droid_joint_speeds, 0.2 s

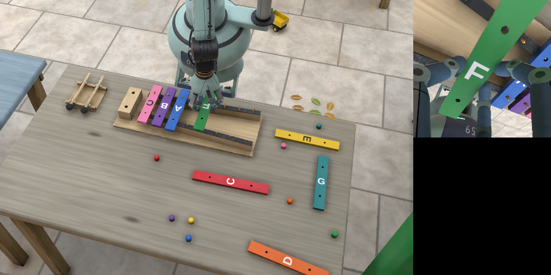R joints -16 17 133 -7 22 112, 316 94 102, 1 -1 -100, 0 -100 1, 35, tips 0 -30 147, 18 15 144, -18 15 144. Torso joints 264. Base. Camera 1268 356 1235, -58 -15 -80, -26 97 0

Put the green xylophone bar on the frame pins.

[0.27, 0.15, 0.07, 1.12, -0.31, -1.28, 0.86, 0.000, 0.000, 0.000, 0.000, 0.000, 0.000, 0.000, 0.000, 0.000, 0.000, 0.000, 0.000, 0.00]
